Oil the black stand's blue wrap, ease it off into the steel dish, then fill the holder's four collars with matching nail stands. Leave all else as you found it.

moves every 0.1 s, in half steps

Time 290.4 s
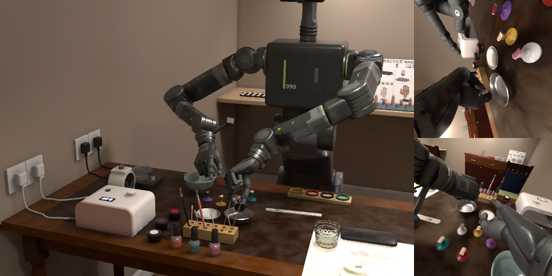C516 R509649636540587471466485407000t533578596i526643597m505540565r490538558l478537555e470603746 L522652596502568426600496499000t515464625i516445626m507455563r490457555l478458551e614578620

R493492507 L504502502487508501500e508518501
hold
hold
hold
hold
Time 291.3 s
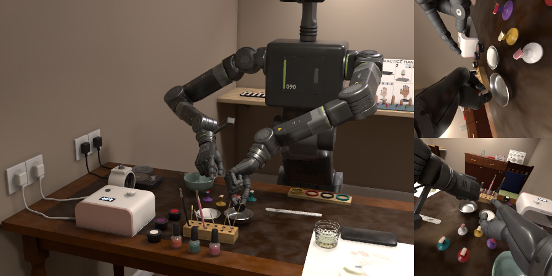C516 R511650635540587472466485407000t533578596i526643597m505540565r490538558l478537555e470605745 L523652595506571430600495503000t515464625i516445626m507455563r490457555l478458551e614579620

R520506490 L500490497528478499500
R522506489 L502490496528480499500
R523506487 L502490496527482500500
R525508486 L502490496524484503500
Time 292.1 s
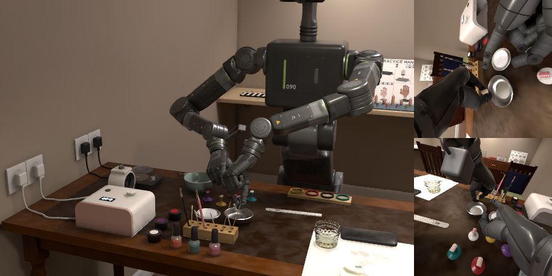C516 R521654629540587471466484407000t533578596i526643597m505540565r490538558l478537555e477615738 L523650594518592467596491528000t515464625i516445626m507455563r490457555l478458551e612576621

R533514476 L508492488528480505500
R533512476 L509492486528482505500
R531512478 L508492488524486506500e500500500
R528512480 L505494490517488504500
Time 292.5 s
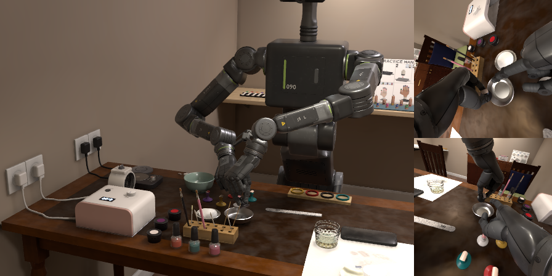C516 R527658623540587471466484407000t533578596i526643597m505540565r490538558l478537555e483621732 L524649593518598488592487537000t515464625i516445626m507455563r490457555l478458551e613577621

R519506488 L503494495510494502500
hold
hold
hold
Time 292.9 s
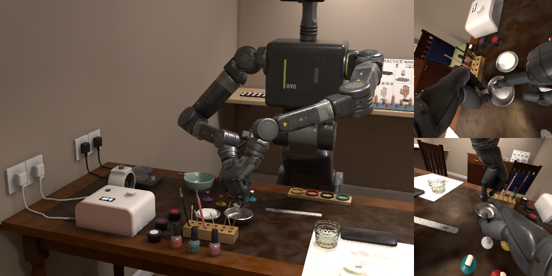C516 R529659622540587471466484407000t533578596i526643597m505540565r490538558l478537555e485623730 L524648592518598493591486539000t515464625i516445626m507455563r490457555l478458551e613577621

hold
R505498493
R506500486
R506502486503500500500
R506502489
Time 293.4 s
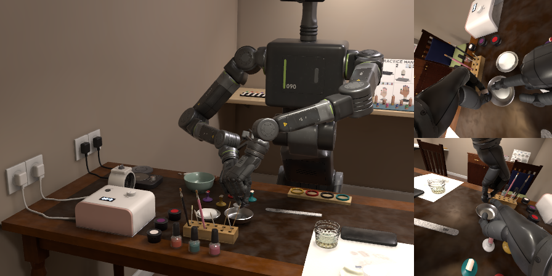C516 R530659620540587471466485407000t533578596i526643597m505540565r490538558l478537555e486623728 L525648592518598493591486539000t515464625i516445626m507455563r490457555l478458551e613577621

R506502492500500500500
R505502493
R505500493
R506500495
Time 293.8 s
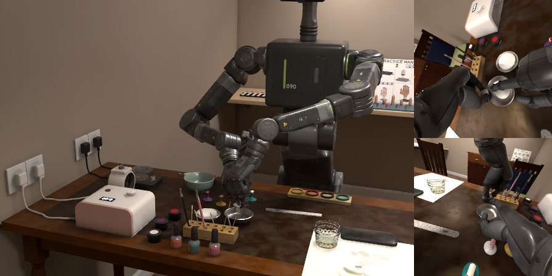C516 R531660618540587471466485407000t533578596i526643597m505540565r490538558l478537555e487624726 L525648592518598493591486539000t515464625i516445626m507455563r490457555l478458551e613577621

R506500495
R504500496
R504500496
R503502497
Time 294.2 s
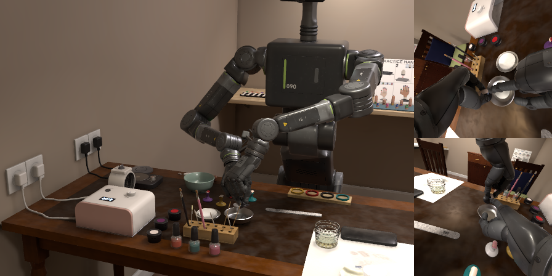C516 R532661617540587471466485407000t533578596i526643597m505540565r490538558l478537555e487625725 L525648592518598493591486539000t515464625i516445626m507455563r490457555l478458551e613577621

R504504499
R504504499
R504504499
R504504499
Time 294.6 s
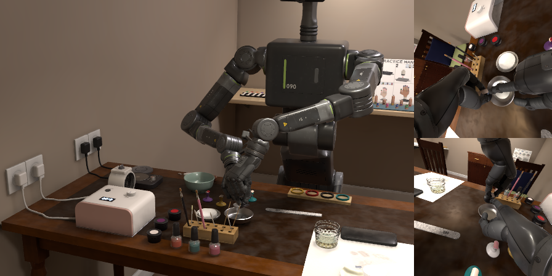C516 R532662616540587471466485407000t533578596i526643597m505540565r490538558l478537555e488625725 L524648592518598493591486539000t515464625i516445626m507455563r490457555l478458551e613577621

R503504503
R501504510
R496500514
R495498515
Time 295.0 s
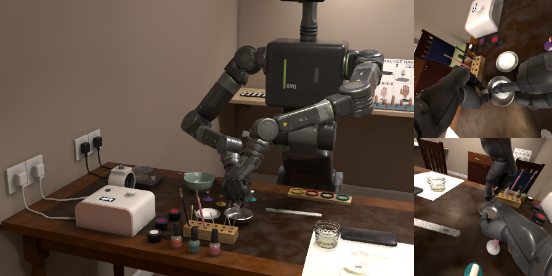C516 R532663618540587471466485407000t533578596i526643597m505540565r490538558l478537555e488625726 L525648592518598493591486539000t515464625i516445626m507455563r490457555l478458551e613577621

R495496515
R495494515
R498494510
hold
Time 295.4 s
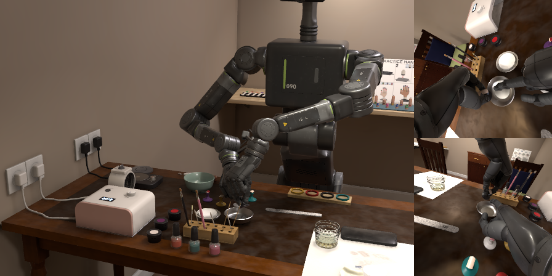C516 R530662620540587471466485407000t533578596i526643597m505540565r490538558l478537555e487624729 L524648592518598493591486539000t515464625i516445626m507455563r490457555l478458551e613577621

hold
hold
R499492508 L504500502508498506500
R496484517 L504504502516498512500
R492482521 L504506502522500515500
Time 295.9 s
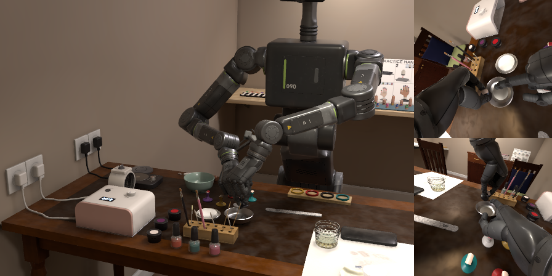C516 R530661622540587471466485407000t533578596i526643597m505540565r490538558l478537555e485624731 L525649592513599499591488539000t515464625i516445626m507455563r490457555l478458551e615579620

R493482522 L503508503526500517500
R493484522 L504508502529500520500
R495484518 L503508500529500520500
R496486514 L503510500529500520500
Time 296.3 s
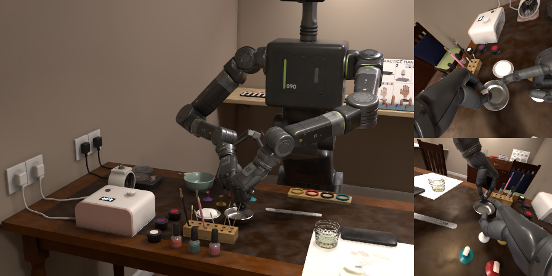C516 R528658626540587471466485407000t533578596i526643597m505540565r490538558l478537555e483621734 L524651593500598519593493537000t515464625i516445626m507455563r490457555l478458551e618586621

R498490510 L503512503529500520500
R498494507 L504514504527500519500
L501516504526500517500
R501496504 L503520503519498512500
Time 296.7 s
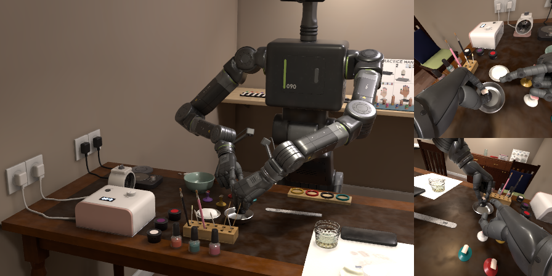C516 R527657628540587471466485407000t533578596i526643597m505540565r490538558l478537555e482620736 L524655595485590540593499536000t515464625i516445626m507455563r490457555l478458551e617594625

R501494504 L501522501509498508500
R501494504 L501522501503500503500
L503522503
hold
